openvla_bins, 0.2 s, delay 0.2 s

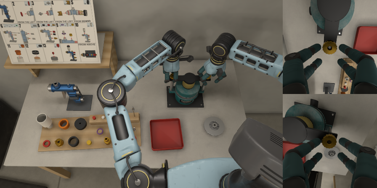R 307 -69 975, 5 49 87, 98 -21 7, 36, tips 18 -26 131, 19 26 131, -19 25 131, -19 -25 131. L 128 -83 990, 4 49 87, 6 87 -50, 36, tips 18 26 131, 19 -26 131, -19 -26 131, -19 25 131. Base. Camera 1032, -4 -49 -87

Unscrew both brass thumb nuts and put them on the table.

127 128 128 129 131 133 24 128 129 128 128 126 127 128 126 128 128 130 127 128 128 129 129 130 132 35 128 125 127 128 133 127 128 133 127 128 123 127 128 128 128
